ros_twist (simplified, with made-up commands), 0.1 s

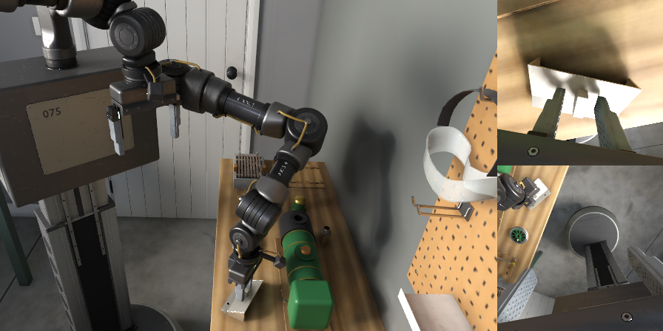R 311 59 494, 0 0 -100, 0 -100 0, 110. L 437 233 33, -1 0 -100, 40 -92 0, 36. Base. Camera 944 -251 875, -62 57 -53, 65 76 6

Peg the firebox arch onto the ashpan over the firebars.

right_twist: {linear: {x: 0.000, y: 0.000, z: 0.000}, angular: {x: 0.00, y: 0.00, z: 0.00}}
right_gripper: {position: 0.110}
left_twist: {linear: {x: -0.001, y: 0.003, z: -0.001}, angular: {x: 0.03, y: -0.03, z: 0.00}}
left_gripper: {position: 0.000}
cmd_vel: {linear: {x: 0.000, y: 0.000}, angular: {z: 0.00}}
